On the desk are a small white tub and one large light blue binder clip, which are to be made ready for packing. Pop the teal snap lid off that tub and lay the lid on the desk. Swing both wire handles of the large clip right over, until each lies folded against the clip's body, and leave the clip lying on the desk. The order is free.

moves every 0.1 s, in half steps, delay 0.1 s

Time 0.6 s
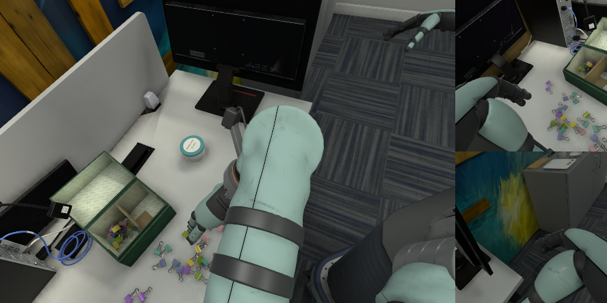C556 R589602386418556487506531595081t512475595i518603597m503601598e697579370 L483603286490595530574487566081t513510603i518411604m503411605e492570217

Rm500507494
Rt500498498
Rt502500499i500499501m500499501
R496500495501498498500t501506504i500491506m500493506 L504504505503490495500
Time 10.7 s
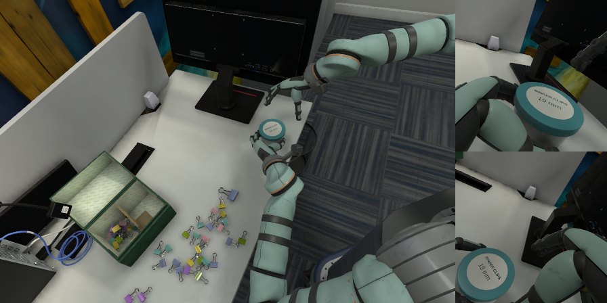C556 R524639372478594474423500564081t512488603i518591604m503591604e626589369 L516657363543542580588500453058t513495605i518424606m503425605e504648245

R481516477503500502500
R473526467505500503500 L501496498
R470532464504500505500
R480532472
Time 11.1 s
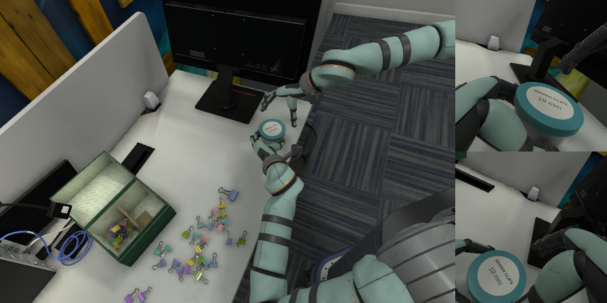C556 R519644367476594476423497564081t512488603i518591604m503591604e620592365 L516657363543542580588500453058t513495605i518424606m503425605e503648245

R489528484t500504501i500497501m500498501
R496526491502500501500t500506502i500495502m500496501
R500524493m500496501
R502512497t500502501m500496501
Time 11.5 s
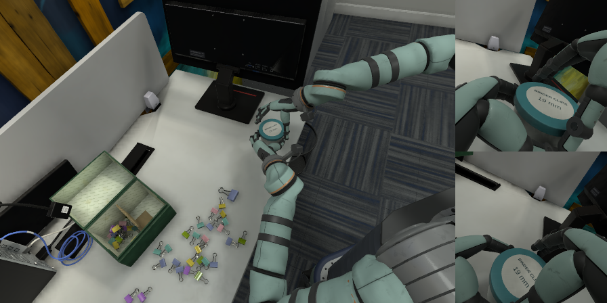C556 R516651364475594477423496564081t513491604i518588605m503589605e618596363 L516657363543542580588500453058t513495605i518424606m503424605e503648245

R503502499t500498499i500497500m500494500
Ri500499500
Ri500501500m500495500
Rm500495500
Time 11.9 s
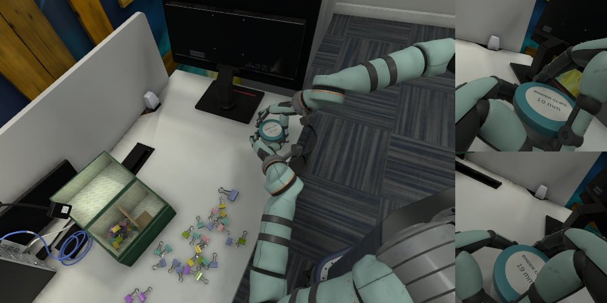C556 R516652364475594477423496564081t513486602i518585605m503583605e618597363 L516657363543542580588500453058t511495605i518424606m503424605e504648245

Rm500495500
Rm500495500
Rm500495500
Rm500495500 Lt505470495i499519499m501511500
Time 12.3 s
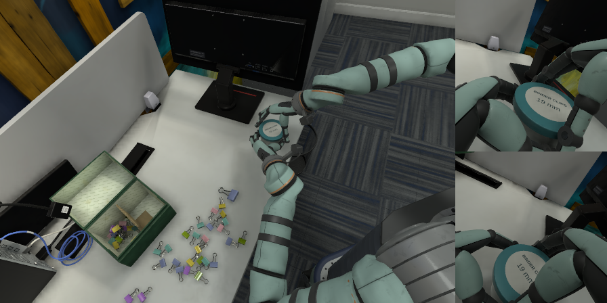C556 R516652364475594477423496564081t513486602i518588605m504578605e618597363 L516657363543542580588500453058t511495605i518424606m503424605e504648245

Rm500495500
Rt499512504i500495502m500498500
Rt499525505i499486503m500494499
Rt500538505i499478504m500490499
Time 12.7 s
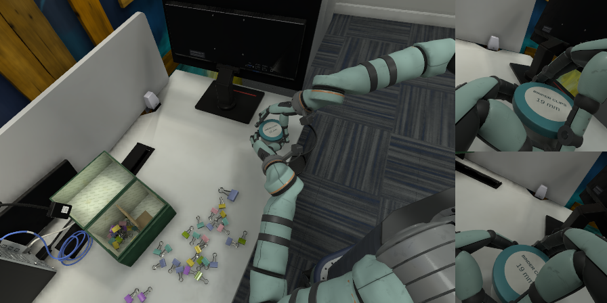C556 R516652364475594477423496564080t514488603i518586605m504575605e618597363 L516657363543542580588500453058t511495605i517424606m504424606e504648245

Rt500539502i499476502m500487498 Lt506470495m500512499
hold
R503494499
R503488499
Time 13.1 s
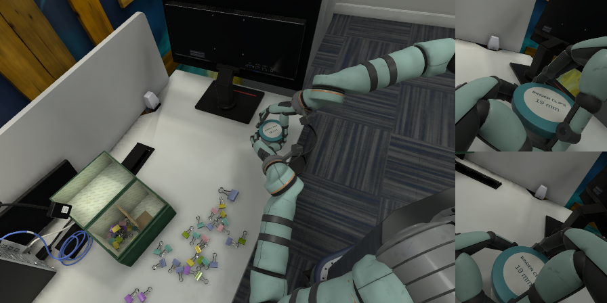C556 R516652364475594477423496564072t514493604i518583606m503573605e618596363 L516658363543542580588500453058t511495605i517424606m503424606e504648245

R504484500t499535501
R504480500
R506474501
R509466505
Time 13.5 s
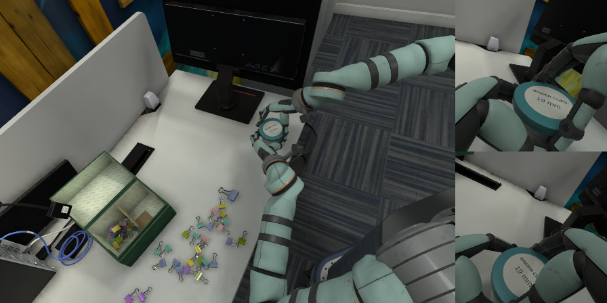C556 R516650364476594477423496564072t513494604i518583606m503574605e618595363 L516657363543542580588501453058t515496605i518425606m504425606e504648245

R513458510
R514458511 Lt500468494i498517499m500509499
R510472506
R504488500t504533502i497479502
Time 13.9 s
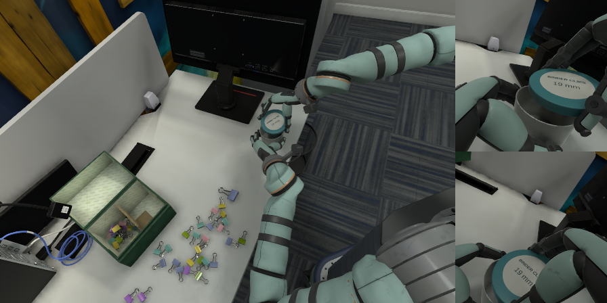C556 R518642366475594477423495564069t510495604i520582606m502572605e620590366 L516657363543542580588500453058t516495605i517424606m503425606e503648245

Lt499469495
hold
Rt504531502i496482502m502493500 L498496499500498500500t498472496i500517500
Rt504526503i496485502m502495500 L478498498500492500500t498475497i500515500m501508499
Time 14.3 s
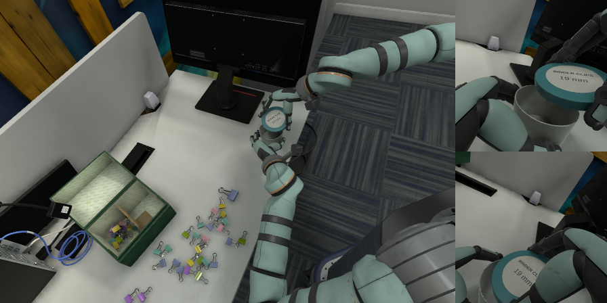C556 R518642366475594477423496564070t511494604i520581607m502571605e621590366 L516657363543542580588500453058t515495605i517424605m503425606e503648245

Rt504523503i496487502m503496500 L453502497499484502500t498477497i500513500
Rt503520503i497489502 L429506495499474502500t499479498i500512500m501507499
R502500497499500502500t501518503i497490502 L410506495498466503500t500480498e513512505
R500516493497500505500t500517503i497491502m502495500 L401508494498464503500t501481498i500511500e509512512
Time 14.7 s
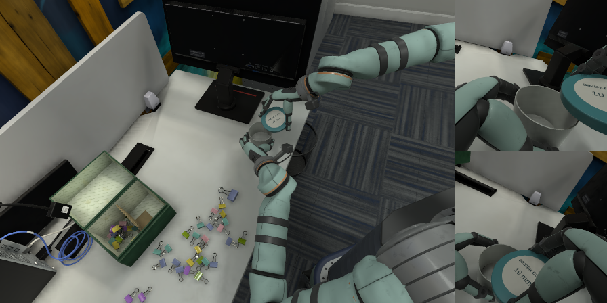C556 R518642366475594477423496564071t514493604i518582607m503573605e621590366 L505658363533543584593500463059t512495605i517423606m504424606e505649244

R496538488493502508500t499516503 L400508496498464503500t501482499m500507500e512514519
R491560483491502511500t499515503i498492502m502496500 L400506496498462503500e514516527
R489574479490500513500 L400506496498462503500t501482499i499510501e513516533
R491576480490500513500t499514502 L401508494498462503500e510516538
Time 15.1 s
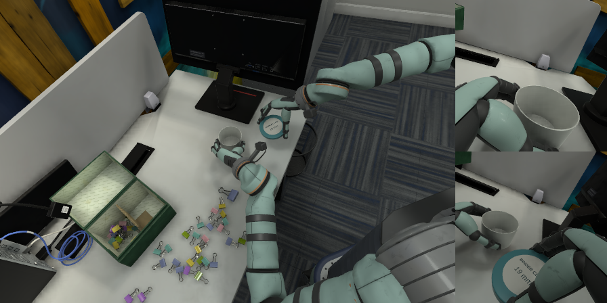C556 R516653364469591472424494565074t514492604i517583606m503574606e620602364 L479661362505545589600502493060t512496605i518424605m504424606e508652249

R492566481491502511500i498492501 L404506496498464503500e507512544
R497550489493502508500 L419510499498470503500t501483499i500510500m500506499e507508544
R500534496498500503500 L437516497498476503500e507506539
R502526497 L467520497499486502500e508506526
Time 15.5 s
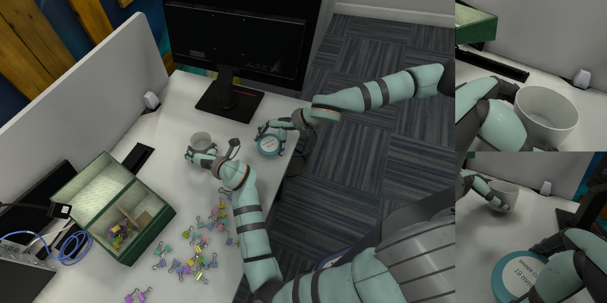C556 R513666361463587467425493566072t513493604i517581607m503573606e619612360 L458664361484546587599504517060t512496604i518423606m503424606e509654257

R504520498t501510503i499495501m501497500 L492522498t501487500i500507501m500505500e509506512
R504512498t500503501i500499500m500499500 L501516498499498502500t500496500i500502500m500502500e505506508
R504508498t500501500i500501500m500501500 L503506499t500501500i500499500m500499500e501504505
R504508498t500501500i499502499m499501500 Lt500501500i500499500m500499500
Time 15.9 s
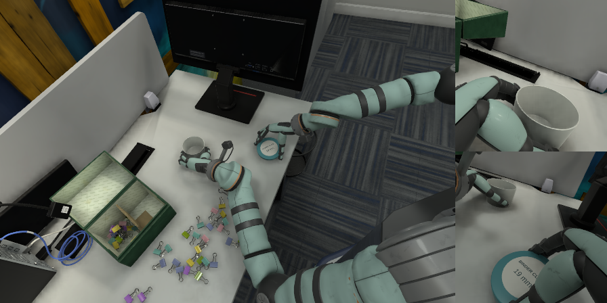C556 R514670361462587467425492565075t513490603i518581607m504574605e619614359 L456668361479546586598505521061t513497604i518422606m503424605e510655258

Rt500501500i499503499m499502501 Lt499502500i500499500m500498500
Rt499499500i499503499m499503501 Lt499502500i500498500m500497500
Rt499497499i500508497m499509501 Lt499507500i500495500m500494500
Rt499492496i500515492m498521499 Lt499511499i500491499m500489500
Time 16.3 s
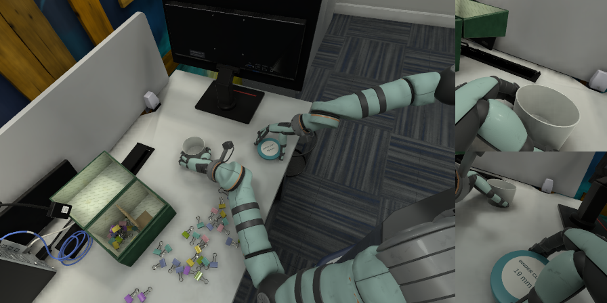C556 R514670361462587467425492565078t514488603i518583606m505574605e619614359 L456669361479546586598505521067t513500604i518420605m503421605e510655258

Rt499492495i500517490m498526496 L501496498t500510499
R501506498i500511493m497526495 L504492486
Rt499497497i500503499m496517495 L507486469
Rt498502501m499500500 L514480450i500499500
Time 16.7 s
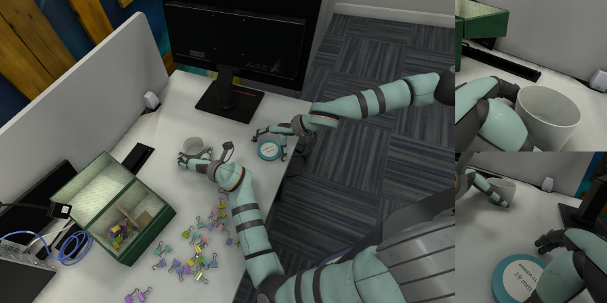C556 R513671361463587467425493565081t515481598i518599598m504600601e619615359 L456668359479547586598505521081t513510603i518411604m503411605e511655254

R505494496i500497502m500492502 L521478438500496500500e511498446
R507480500i500495503m501490503 L534480439499488497500e530510457
R507466504t498503502 L550484444498478496500e556528477
R509452505496500502500 L561486445496470495500e575538496
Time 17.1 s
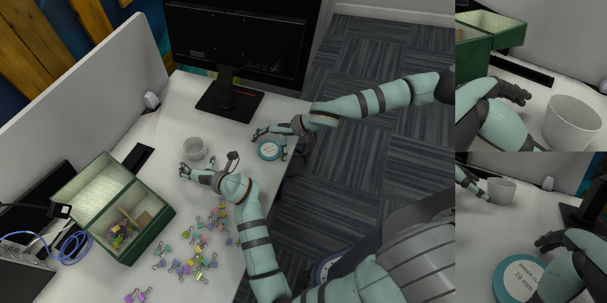C556 R514669361463587467425493565081t513483600i518595601m503595603e620613360 L461665346475547584596503527081t513510603i518412605m503411605e518658245

R512444507493500503500 L567488447496466495500
R510448503488498509500t500502501 L568490448496464495500
R506458501480498514500 L568490448494464494500e594530521
R505466499474498517500 L568490448494464494500e592520522
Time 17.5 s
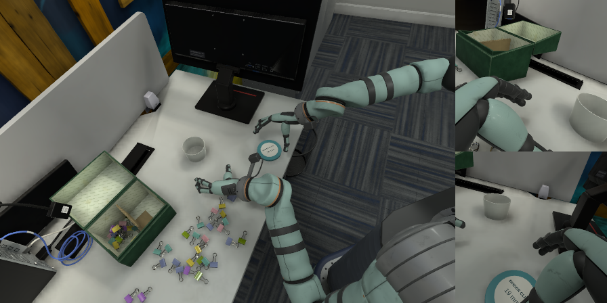C556 R515658362459582460425494565081t512485601i518593602m503594603e624609365 L475663334456551574586501550081t513510603i518412605m503411605e538666247

R504470498473498519500e521526503 L567490447494464494500e593514523
R504470498472498520500e519532500 L568490448494464494500e594508526
R505470496470498519500e516534496 L566490451494466494500e578502521
R505470496470496519500e514536492 L555490458496470495500e550498514
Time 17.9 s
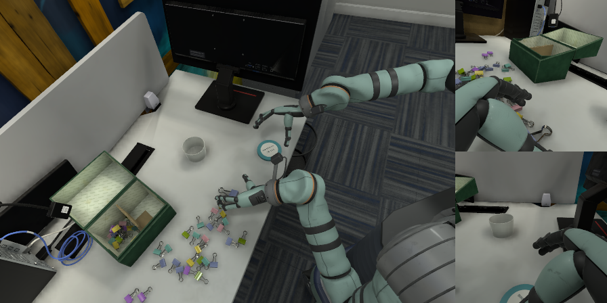C556 R515651361450565444424498565081t512486601i518593602m503594603e629615365 L489661321441557558570500571081t513510603i518412605m503411605e558667250

R505474496473498519500 L540494468498478496500e527498509
R502484497484500511500 L524496484498488499500e512500507
hold
hold
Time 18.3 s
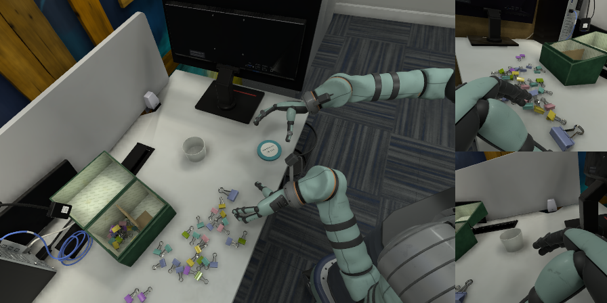C556 R515647361445550434423500564081t512486601i518593602m503594603e630620364 L496660315435559548560500580081t513510603i518412605m503411605e561667250

hold
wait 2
Rm500498500
Rt501501500i499499500m500485500
Rt500502501i497497501m500460491
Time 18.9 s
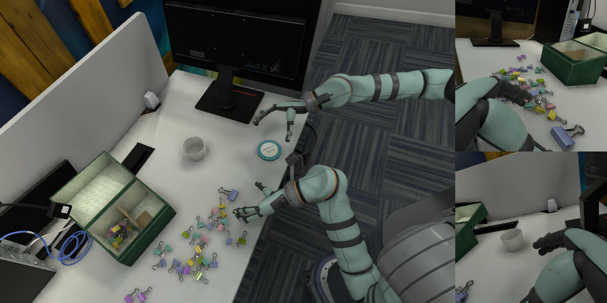C556 R515647361445550434423500564081t512486601i517593602m503591603e630620364 L496660316435559548560500580081t513510603i518412605m503411605e561667251

Rt501504502i496496502m501448471
Rt500503502m502459463
Ri498498501m502479471
hold
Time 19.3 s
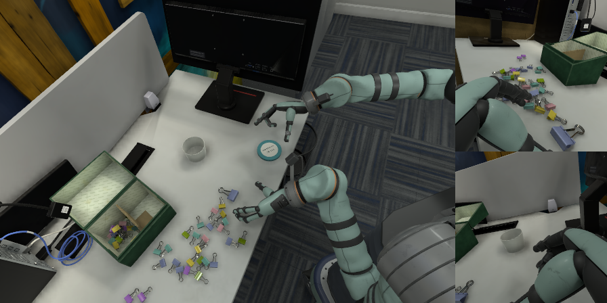C556 R515647361445550434423500564064t513489603i514590604m504540574e630620364 L496660316435559548560500580081t513510603i518412605m503411605e561667251

Rm500498494
Rm500499495
Rm500500496 Lm500501500
Li498499500m500512500
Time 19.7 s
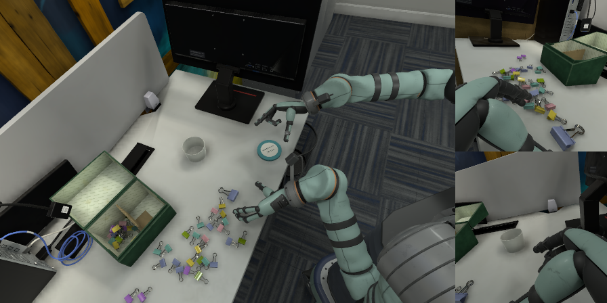C556 R515647361445550434423500564061t513490603i513589604m505536563e630620364 L496660316435559548560500580081t513511603i518412605m503411605e561667251

Li496499499m500535490
Li495499499m501547470
Lm502540459
Lm502520466
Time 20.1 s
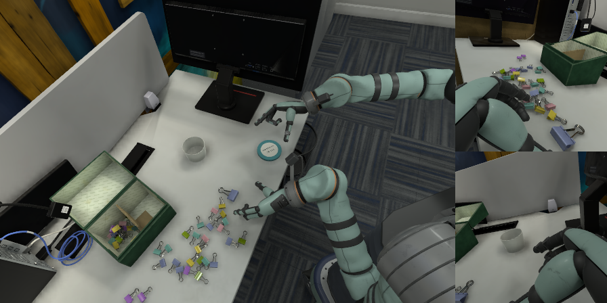C556 R515647361445550434423500564061t513490603i513589604m505537563e630620364 L496660316435559548560500580064t513511603i513411604m504457580e561667251

hold
hold
hold
L495502504t500498501i500506502
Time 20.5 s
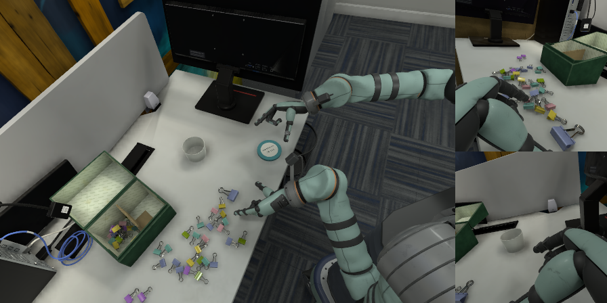C556 R515647361445550434423500564061t513490603i513589604m505537563e630620364 L496660316435559548560500580061t513511603i513411604m505463563e561667251

L490508508501498498500t500493502i500513502e482502510
L489510510t500488501i500517501e475502511
L488510509t500488501i500513500e478502510
L488508509498500499500t500489500i500510500e487502513
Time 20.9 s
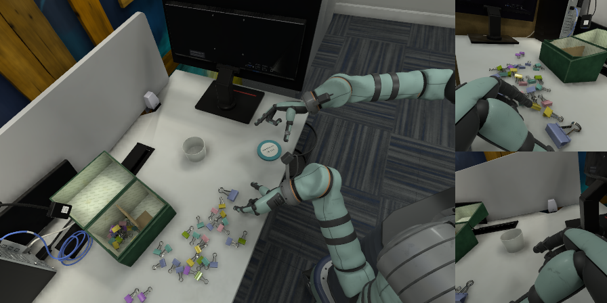C556 R515647361445550434423500564061t513490603i513589604m505537563e630620364 L493663318435559548559500581043t513500605i513427605m505463563e557668252

L489508510t500491499i500505500e497502517
L489508510500498500500t500497500i500501500
L489510510t500497500i500506500m500500499
L491508511t500499500i500501500m500501500
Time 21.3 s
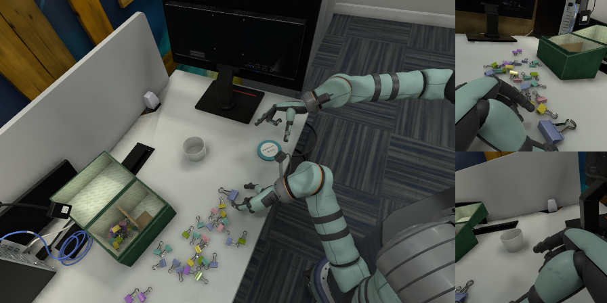C556 R515647361445551434423500564061t513490603i513589604m505537563e630620364 L490666320435560547558500581034t512494605i513431605m505463563e557668254

L491508507t500497500
L492508505498500499500t500496500
L492508505i500503500
L495508504t501493500i501509499m500500498
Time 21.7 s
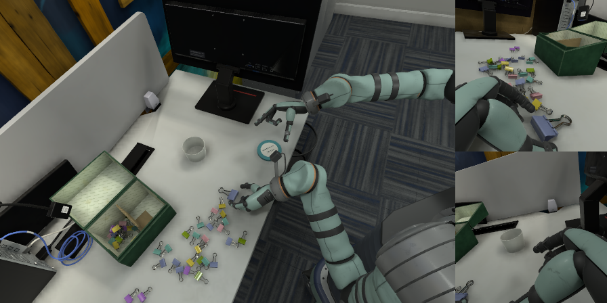C556 R515647361445551434423500564061t513490603i513589604m505537563e630620364 L488669322435561546558500581029t513490605i513433605m505464563e555668256

L496508502t500499500i500501500m500499500
L496508500i500497500
L496506500t500498500i500501501m500500501
L498504499t499495500i499505500
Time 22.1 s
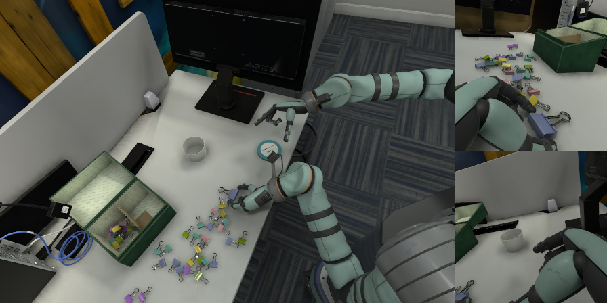C556 R515647361445551434423500564061t513490603i513589604m505537563e630620364 L487671323435560546558500581026t514488605i513435605m505463562e554668256

L499502497
Lt498495500i499506500
L498502499t498495500i499506500
Lt498495500i499507500
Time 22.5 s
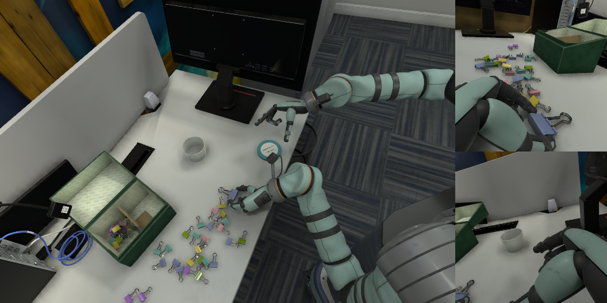C556 R515647361445550434423500564061t513490603i513589604m505537563e630620364 L486671322435560546558501581020t514483605i513439606m505464563e554668256

Lt499495499i500508499
R501496498 Lt499494499i500509499
Lt499495499i500508498
Rt500507501i500497501 L502500501t500491498i501512497m500500498
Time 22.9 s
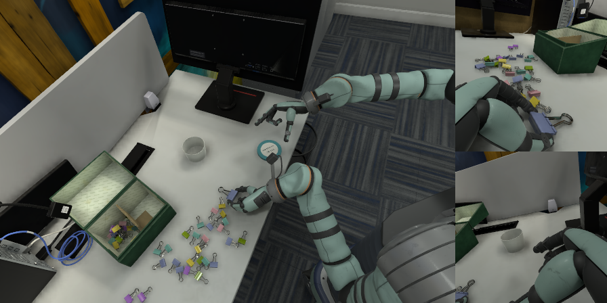C556 R515647361445550434423500564061t513490603i513589604m505537563e630620364 L486671322435560546558501581016t514481605i513441606m505464563e554668256

Rt500512501i500492501 L502484501t500486497i501517495m500500497
R503496499t500515501i500489501 L502466501501504498500t500486496e491500507
R504494500t500513500i500489500 L507462504503514499500t500490498i501511497m500500497
R505492499t500512500i500487500 L511470509502524501500t500494499i501507499m500500497
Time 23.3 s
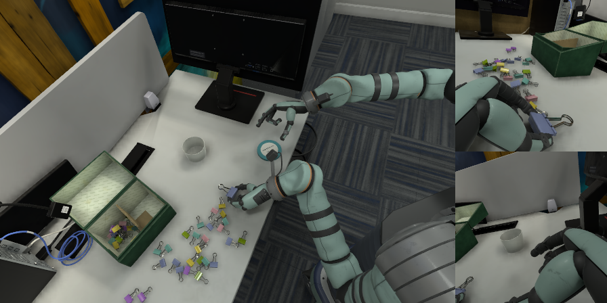C556 R515647361445550434423500564044t513502605i513580605m505537563e630620364 L486666323437561548560500580014t513480604i512443606m506464560e553668256

Rt500513500i500487500 L512478512502530501500
R503494499t500514500i500487500 L512482514503534499500t500493499m500500497
R504496500i500487500 L513484517503536499500i501508498e457492458
R504496500t500501500i500498500 L513484517503536502500
